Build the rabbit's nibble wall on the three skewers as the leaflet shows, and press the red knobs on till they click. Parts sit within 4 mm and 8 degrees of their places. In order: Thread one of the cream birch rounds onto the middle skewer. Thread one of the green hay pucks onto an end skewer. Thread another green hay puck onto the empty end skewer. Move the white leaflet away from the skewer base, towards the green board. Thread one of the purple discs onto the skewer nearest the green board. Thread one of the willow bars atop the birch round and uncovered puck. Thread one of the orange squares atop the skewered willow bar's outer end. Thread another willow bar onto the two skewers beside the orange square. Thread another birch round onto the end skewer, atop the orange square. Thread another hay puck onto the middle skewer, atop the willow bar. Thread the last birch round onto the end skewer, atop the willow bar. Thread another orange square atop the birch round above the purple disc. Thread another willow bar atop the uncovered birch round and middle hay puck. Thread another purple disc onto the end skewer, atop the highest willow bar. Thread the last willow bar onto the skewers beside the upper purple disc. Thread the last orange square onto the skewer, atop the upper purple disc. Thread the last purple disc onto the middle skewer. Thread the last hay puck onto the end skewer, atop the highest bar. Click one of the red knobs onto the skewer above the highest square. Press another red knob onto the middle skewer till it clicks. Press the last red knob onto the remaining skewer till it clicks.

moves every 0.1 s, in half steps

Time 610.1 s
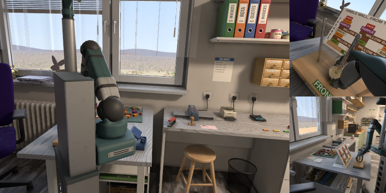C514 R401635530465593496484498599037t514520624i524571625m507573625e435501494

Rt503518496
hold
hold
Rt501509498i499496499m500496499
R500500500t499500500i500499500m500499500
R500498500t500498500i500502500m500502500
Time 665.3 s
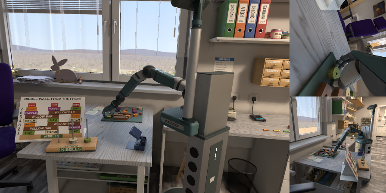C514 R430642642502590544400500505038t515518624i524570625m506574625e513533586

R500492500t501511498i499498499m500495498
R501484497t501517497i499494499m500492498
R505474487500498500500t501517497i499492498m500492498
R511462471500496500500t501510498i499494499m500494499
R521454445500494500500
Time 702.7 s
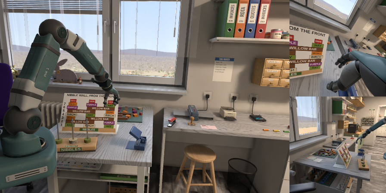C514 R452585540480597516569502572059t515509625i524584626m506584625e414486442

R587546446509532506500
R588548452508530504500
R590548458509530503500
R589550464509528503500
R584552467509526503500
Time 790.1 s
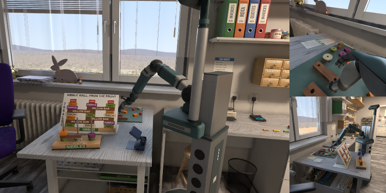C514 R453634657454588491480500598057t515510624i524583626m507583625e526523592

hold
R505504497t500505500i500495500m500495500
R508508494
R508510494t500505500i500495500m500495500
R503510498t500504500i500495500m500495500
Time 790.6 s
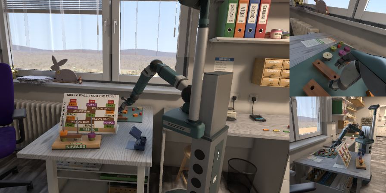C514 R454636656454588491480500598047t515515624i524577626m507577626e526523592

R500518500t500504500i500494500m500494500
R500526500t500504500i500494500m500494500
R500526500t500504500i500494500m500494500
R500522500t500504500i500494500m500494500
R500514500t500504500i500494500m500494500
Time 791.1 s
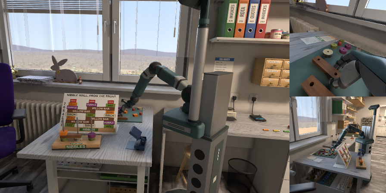C514 R454641656454588491480500598032t516521624i524569626m507568626e524527594

Rt499504500i500499500m500494500
Rt499499500m500494500
Rm500494500
Rt500504499i500496499m500498499
Rt501513498i499493499m499497498
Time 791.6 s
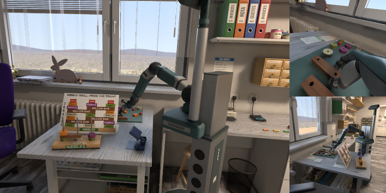C514 R454641656454588491480500598029t515521624i524567625m507563626e524528594

Rt501519496i499491498m499495497
Rt501519496i499491498m499493497
Ri499490497m500491496
hold
R498498504501496494500
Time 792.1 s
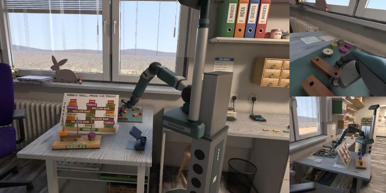C514 R454642656455589491480500598026t515523624i524566625m507563625e524528594

R497498507504490488500t502518496
R495498511505484482500
R497498509507482481500
R496498508505482482500
R496500505505486487500
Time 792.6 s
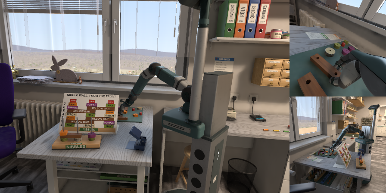C514 R453641659469595489466500594026t515523624i524566625m507562625e524529594

R499500503501498497500
R501498502498510508500
R503494501496516515500
R503486501496516515500
R503468498
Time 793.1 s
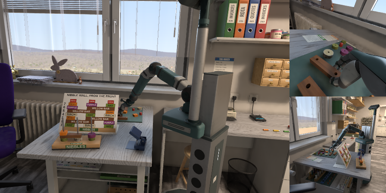C514 R453639659461591490475500597025t515523624i524565625m507562625e524528594

R502448496
R501420494
R499400491
R499390481500498500500
R500390471
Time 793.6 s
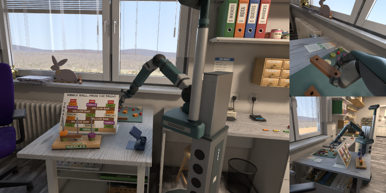C514 R454616656460591490474499597025t515523624i524565625m507562625e530513588

R498392465500496500500
R498396458499494498500t503518495m499492497
R498400448499494498500
R500404442500492500500
R500408435500492500500
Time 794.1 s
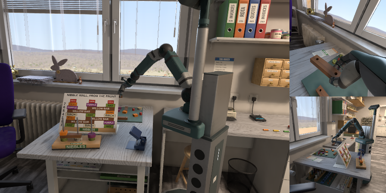C514 R454590644461591488469499595025t515523624i524566625m506562625e539496574

R498412429499490498500
R498418422499490498500
R499422416499488498500
R500428411500488500500
R502434407500486500500
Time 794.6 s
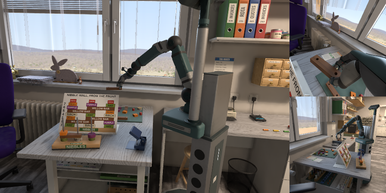C514 R455570623462591484460499592025t515523624i524566625m506562625e550485559

R501442402499486498500
R501446398497484499500
R500452393497484499500
R501456391500482500500
R502462390500480500500
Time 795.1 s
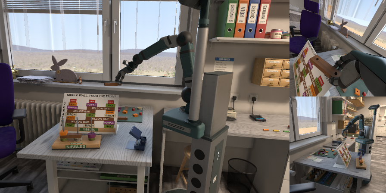C514 R456557597465591479447499585025t515523624i524566625m506562625e563479546

R501468388499480498500
R500474386499478498500
R499478385499476498500
R498482383500476500500
R497486381498476501500
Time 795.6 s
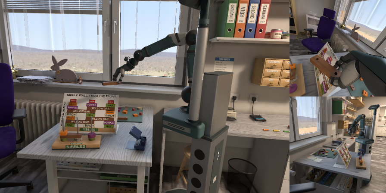C514 R457551569470591473431499573025t515523624i524566625m506562625e574477538

R494490381497474499500
R493496379499474498500
R490500379500472500500
R490504379498472501500
R486506379497474499500
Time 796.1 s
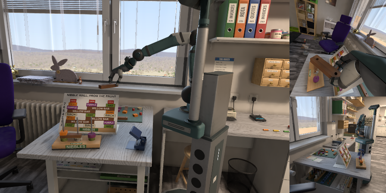C514 R456551540477592467416499555025t515523624i524566625m506562625e578477537

R484510380497474499500
R481514380498474501500m500493498
R481518380498474501500
R481520380500474500500
R480522381500474500500
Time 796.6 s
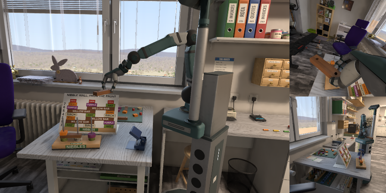C514 R452555512486592462406500534025t515523624i524566625m507563626e571477536

R478522382498476501500
R478526382498478501500
R479528384498478501500
R479530384498480501500
R477530385498480501500
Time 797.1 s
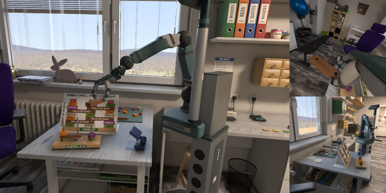C514 R446561483493592460401500516025t515524624i524566625m507563626e557480530

R479532386498482501500
R479532386498482501500
R479534386498484501500
R480536388498484501500
R483538389500484500500
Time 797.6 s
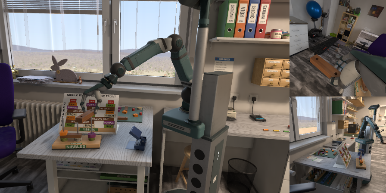C514 R441570456500591460400500501025t515524624i524566625m507563626e543487519

R483538389498484501500
R483540389498486501500
R485542392498486501500
R486544391498488501500
R488548392498488501500
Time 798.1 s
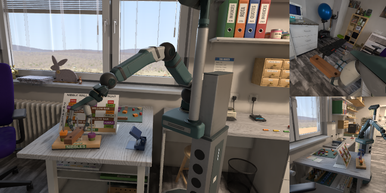C514 R437580428505591460401500488025t515524624i524566625m507563626e531499505

R490550403498488501500
R495534438
R499514474
hold
hold
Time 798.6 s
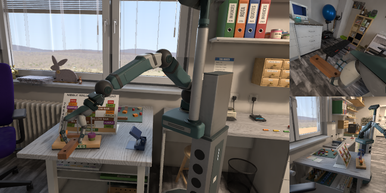C514 R436585418506591460401500484025t515524624i524566625m507563626e526507497

hold
hold
R498520482500498500500
R498536468500496500500
R498532472
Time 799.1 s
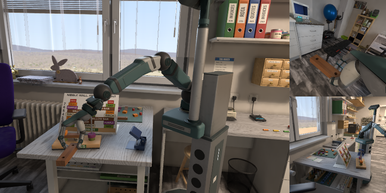C514 R436590413507591460402500482025t515524624i524566625m507563626e524511495

R499510488
hold
hold
hold
B499500495
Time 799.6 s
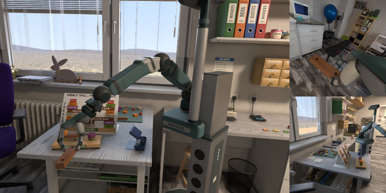C514 R435591413507591460402500482025t515524624i524566625m507563626e524512494

B497500487
B494500476
R499500503 B491500467
B489500458
B487501450
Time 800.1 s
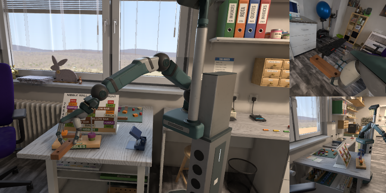C514 R427591428503591459400500493025t515524624i524566625m507563626e523512498

B485501442
R499500503 B483501435
B481501430
B479501424
Rt503518496i498490497 B479502420
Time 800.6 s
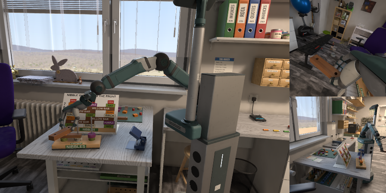C514 R413591463493591460402500518025t515524624i524566625m507563626e524512507

B478502416
R499498503 B478502415
B477502415
B478502416
B478502417
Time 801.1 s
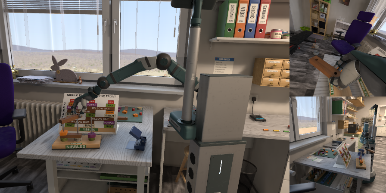C514 R410591511481591464412500547025t517524624i524565625m507563626e529512518

B479502420
B479502423
Rt500517496m499492497 B481501428
R500500500 B483501435
R500500500 B485501441
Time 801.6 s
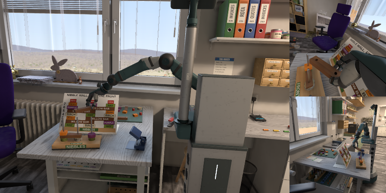C514 R418591550472591470427500568025t516524624i523565625m506563626e535512527

B486501447
B488501456
R501500497 B491501465
B494501475
B496500485
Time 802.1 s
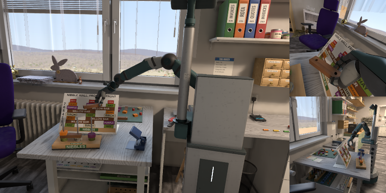C514 R426591568468591474437500577025t515524624i523565625m506563626e539512531

R499498498 B498500493
hold
R500500500
hold
hold
hold
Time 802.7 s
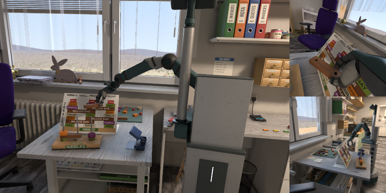C514 R426591569468591474437500578025t515524624i523565625m506563626e540512531

B498500499
B491500495
B482500490
B472500486
B464501482
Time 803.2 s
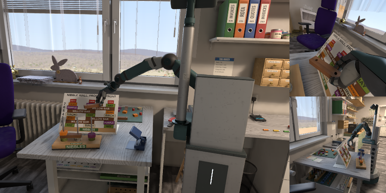C514 R427591567468591475439500579025t515524624i523565625m506563626e539512526

B456501477
R501498502 B449501473
B442501470
B436502465
B432502463
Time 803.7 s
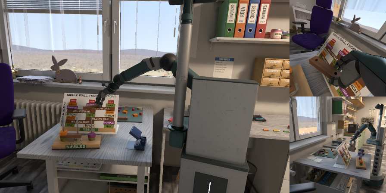C514 R428591559465591479448500585025t515524624i523565625m506563626e535512506

B429502461
B428503461
B427503459
B427503461
Rt500517496m500491496 B428502462
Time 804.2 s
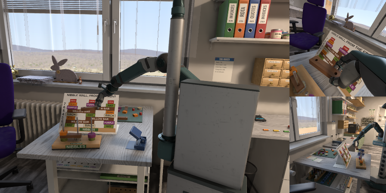C514 R428591547462591484460500592025t515524624i523565625m506563626e527512479

B432502463
B436502464
B442502467
B447502471
B454501476
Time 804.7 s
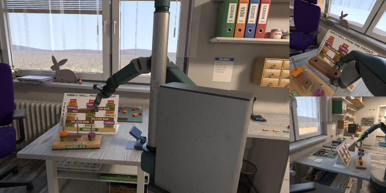C514 R427591537461591489472500596025t514523624i523565625m506563625e517512458

B462501481
R500500500 B471501485
R500500500 B480501489
B489500494
hold
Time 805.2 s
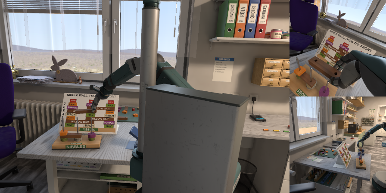C514 R425591532460591491477500597025t514523624i523565625m506563625e511512449

hold
hold
hold
hold
R498498497 B500500500
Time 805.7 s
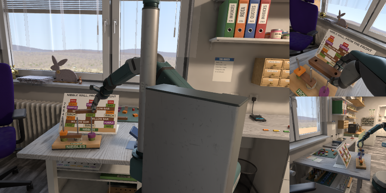C514 R425591533460591491477500597025t514523624i523565625m506563625e511512449

R493498490500498500500
R492502484
R490510482500498500500
R492514488500498500500
R496514493
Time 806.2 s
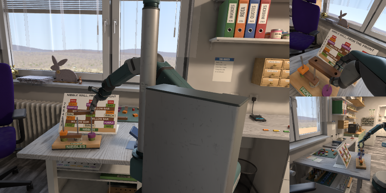C514 R423592530460591490475500597025t514523624i523565625m506563625e510512448

R498510497
Rt502518496i499492498
hold
hold
hold
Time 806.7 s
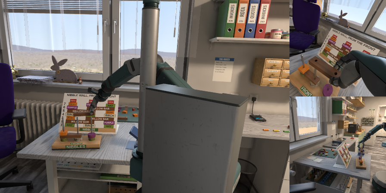C514 R423594529461591490475500597025t515523624i523565625m506563625e510512448

R499504498501500502500
R497508499
R497510499499502503500
R500510500
R502510499
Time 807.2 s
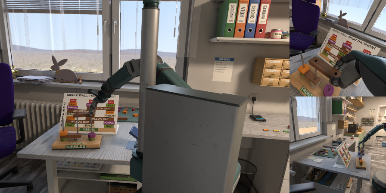C514 R423596529459591490476500597025t515523624i523565625m506563625e509513448

R500510500
R500510500
R500510500
R502512499
R500510500
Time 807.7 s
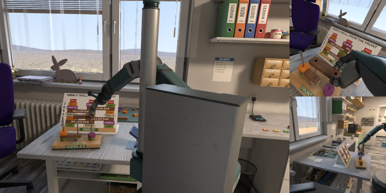C514 R423599529459591490476500597025t515523624i523565625m506563625e509514449

R500506500
hold
hold
R502506499499504503500
R503516498498506508500
R502542499500506507500
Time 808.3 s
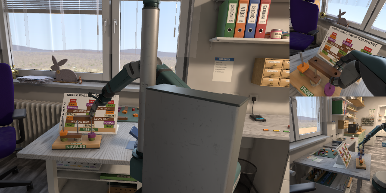C514 R423601529457590491478500598025t515523624i523565625m506563625e508515449

R500564500
R500580500
R500578500
R502568499t504518495
R503554501
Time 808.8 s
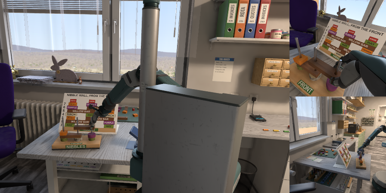C514 R423619529455589491479499598025t514524624i523565625m506563625e505524453

R501538502
R500526500
R500514500
R500508500
hold
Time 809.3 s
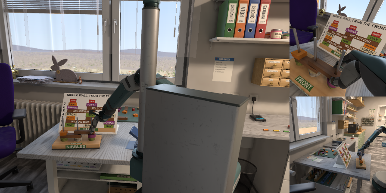C514 R423625529455589491479499598025t515524624i523565625m507563625e504528454

hold
hold
Rt501509498i500496499m500495498
R501498502t499500500i500499500m500499500
Rt500498500i500502500m500502500
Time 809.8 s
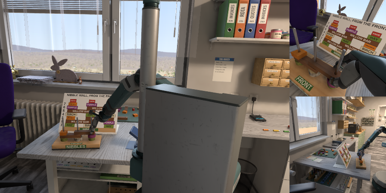C514 R423625529455589491479499598027t514522624i524565625m507563626e504528454

R500494500t500496500i500504500m500504500
R500488500t501491500i500512500m500515500
R503482501t501485500i500517500m500520500
R517474500500502500500t501491500
R534466501500504500500t500496500m500507499
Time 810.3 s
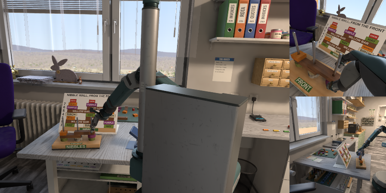C514 R425621529455589492480499598059t515509624i524583625m507584626e505525454

R564460502499508498500
R590458502499510498500
R607462500499512498500
R609468501499512498500
R611474500501514497500
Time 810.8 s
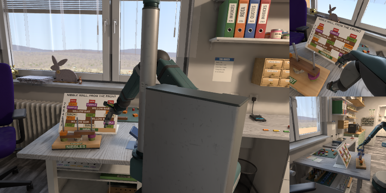C514 R449611530455589496490499599059t515509624i524584625m507584625e516509451

R613476499501514497500
R614478497498514497500
R613478496498514497500
R613480496498516497500
R615482495501516497500
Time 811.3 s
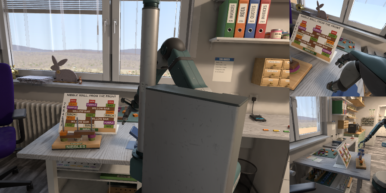C514 R477606529456590502503500600059t515509624i524584625m507584625e530497446

R615482495501516497500
R615484495498518497500
R615484495498518497500
R616484494499518496500
R616484494499518496500
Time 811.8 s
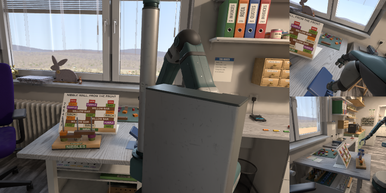C514 R506601527459591508519499598059t515509624i524584625m507584625e542489439

R615486492498520497500
R616486494498522497500
R618488492499522498500
R618488492498522497500
R619488494498522497500
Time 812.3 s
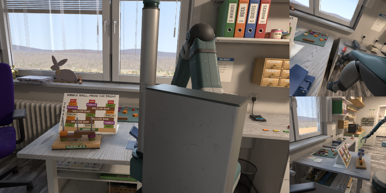C514 R535598525463592515537500593059t515509624i524584625m507584625e552485432

R619490497499522496500
R618492495501524497500
R620492496499524498500
R621492497498524497500
R621494497498524497500
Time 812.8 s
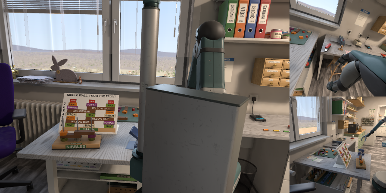C514 R561596524468592521554500584059t515509624i524584625m507584625e560483429

R620496499498524497500
R620496499498522497500
R621498500498522497500
R621502500498522497500
R621506500498522497500
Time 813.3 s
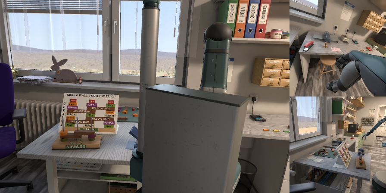C514 R590595524474593525569500572059t515509624i524584625m507584625e567484430

R621510500499522498500
R616516501499520498500
R597526500499514498500
R571530498499510498500
R541522496
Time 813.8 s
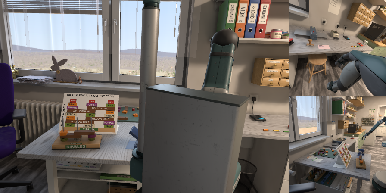C514 R616601524479594527579501561059t515509624i524584625m507584625e577489435

R518508498
hold
hold
R502500499500500500500
R502500499
B502500501
